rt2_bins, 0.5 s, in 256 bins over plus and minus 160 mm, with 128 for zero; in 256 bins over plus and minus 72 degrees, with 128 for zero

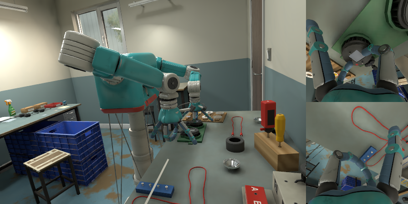R 310 -405 151, -1 -1 -100, -27 -96 1, 0, tips 0 -6 111, 86 0 116, 0 5 110, -86 0 116. L 354 72 50, -4 8 -100, -9 -99 -8, 32, tips 0 23 111, 95 0 110, 0 -23 111, -95 0 109. Base. Camera 462 -1033 453, -31 93 -23, 95 28 -13

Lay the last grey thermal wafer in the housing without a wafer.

0 128 128 128 128 128 128 254 128 128 128 128 128 128 128 128 128 128 128 128 112 169 150 125 124 125 186 128 129 128 128 128 128 128 128 128 128 128 128 128 128 128
